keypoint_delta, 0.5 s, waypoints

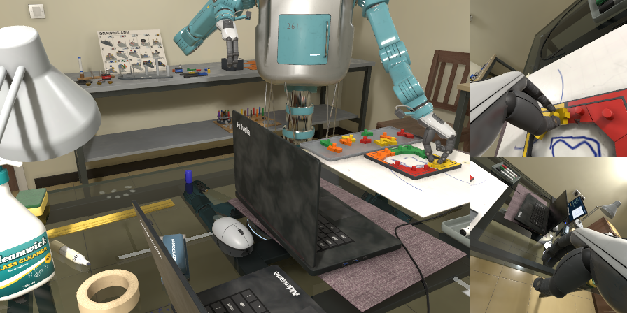R -13 179 1294, 0 100 0, 9 0 -100, 31, tips 15 24 124, 24 70 125, 6 70 125. L 598 433 1058, 3 100 0, -83 2 56, 2, tips 14 -34 124, 16 -58 126, 7 -44 71. Base. Camera 469, 0 37 93, 100 1 0

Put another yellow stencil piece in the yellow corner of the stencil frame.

R500500499500501505501501496t500500500i500500500m500500500 L500508498503500500495501503t500499500i500502500m500500500 B500500500
